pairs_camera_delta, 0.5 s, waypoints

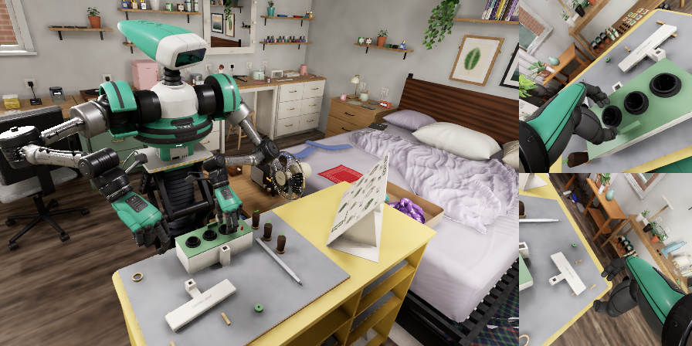R -261 169 720, -7 87 48, 91 25 -33, 49, tips 15 15 124, 24 78 125, 7 78 125, -10 40 66, -21 39 60. L -119 184 1044, -6 88 48, -59 -42 69, 49, tips 15 -15 124, 24 -78 125, 6 -79 125, -10 -40 65, -21 -39 57. Base. Camera 1583, 6 -88 -48

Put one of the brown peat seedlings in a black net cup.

R: position x=+10 y=-3 z=+17 rotation rx=+0.1 ry=+0.1 rz=-0.3 grip=-7 thumb thumb_x=+0 thumb_y=+7 thumb_z=-1 index index_x=+0 index_y=-3 index_z=+0 middle middle_x=+0 middle_y=-4 middle_z=-1 ring ring_x=+0 ring_y=-1 ring_z=+0 little little_x=+0 little_y=+0 little_z=+0 | L: position x=+10 y=-88 z=-48 rotation rx=+0.1 ry=+0.5 rz=+0.4 grip=+1 thumb thumb_x=+0 thumb_y=+1 thumb_z=+0 index index_x=+0 index_y=+0 index_z=+0 middle middle_x=+0 middle_y=+0 middle_z=+0 ring ring_x=+0 ring_y=+0 ring_z=+1 little little_x=+0 little_y=+0 little_z=+2 | base forward=+0 left=+0 turn_left=+0.0
